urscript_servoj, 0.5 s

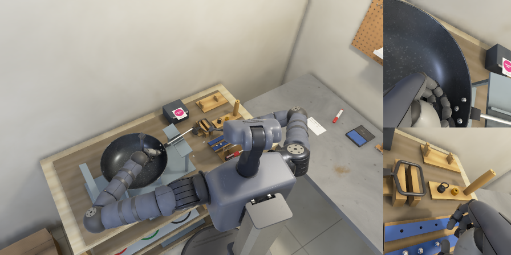R joints 71 39 -103 111 30 -84 111, 505 -169 63, 1 0 -100, 89 -45 0, 9, tips 18 30 106, 18 64 108, 6 44 74, -10 40 66, -21 39 59. L joints 18 75 -37 127 56 -45 117, 458 224 171, 17 -82 -54, -67 -50 55, 0, tips 17 -40 106, 19 -51 107, 6 -44 68, -10 -41 61, -22 -40 55. Torso joints 729. Base. Camera -417 386 1478, 58 -22 -78, -33 -94 2
servoj([1.2307, 0.6848, -1.7915, 1.9382, 0.5205, -1.4733, 1.9460]) # right
rq_move(230) # right
set_thumb([0.018, 0.030, 0.106]) # right
set_index([0.018, 0.064, 0.108]) # right
set_middle([0.006, 0.044, 0.074]) # right
set_ring([-0.010, 0.040, 0.066]) # right
set_little([-0.021, 0.039, 0.059]) # right
servoj([0.3142, 1.3164, -0.6524, 2.2205, 0.9856, -0.7810, 2.0389]) # left
rq_move(255) # left
set_thumb([0.017, -0.040, 0.106]) # left
set_index([0.019, -0.051, 0.107]) # left
set_middle([0.006, -0.044, 0.068]) # left
set_ring([-0.010, -0.041, 0.061]) # left
set_little([-0.022, -0.040, 0.055]) # left
set_torso([0.729])
set_base([0.000, 0.000, 0.0000])

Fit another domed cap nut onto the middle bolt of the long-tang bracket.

servoj([1.1831, 0.6706, -1.8081, 1.9075, 0.4759, -1.4616, 1.9678]) # right
set_thumb([0.017, -0.041, 0.105]) # left
set_index([0.019, -0.050, 0.107]) # left
set_middle([0.006, -0.044, 0.069]) # left
set_little([-0.021, -0.040, 0.056]) # left
set_base([0.000, 0.000, 0.0002])
